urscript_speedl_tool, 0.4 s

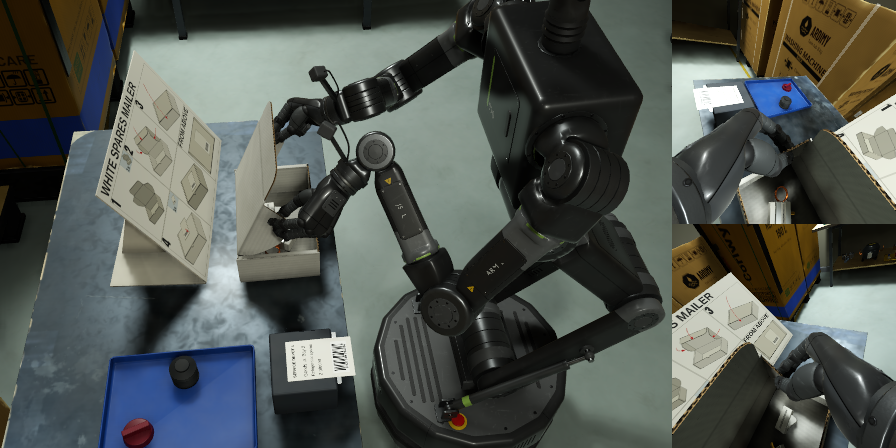R -126 920 1028, -72 60 -36, -34 15 93, 0, tips 14 38 124, 17 53 126, 5 52 125, -10 43 56, -22 42 51. L -103 920 802, -77 59 22, 16 -16 97, 0, tips 15 -39 124, 23 -51 125, 9 -53 124, -10 -42 56, -22 -42 51. Base. Camera 1852, 0 76 65, 100 0 0

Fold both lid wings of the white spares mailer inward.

speedl(in_tool([-0.125, -0.001, 0.008, -0.03, 0.40, -0.22]), a=5) # right
rq_move(254) # right
set_thumb([0.000, 0.000, 0.000]) # right
set_index([-0.003, -0.001, -0.001]) # right
set_middle([0.000, 0.000, 0.000]) # right
set_ring([0.000, 0.000, 0.000]) # right
set_little([0.000, 0.000, 0.000]) # right
speedl(in_tool([-0.127, 0.001, 0.008, 0.03, 0.39, 0.21]), a=5) # left
rq_move(254) # left
set_thumb([0.003, -0.001, 0.001]) # left
set_index([0.000, 0.000, 0.000]) # left
set_middle([0.000, 0.000, 0.000]) # left
set_ring([0.000, 0.000, 0.000]) # left
set_little([0.000, 0.000, 0.000]) # left
set_base([0.000, 0.000, 0.000])
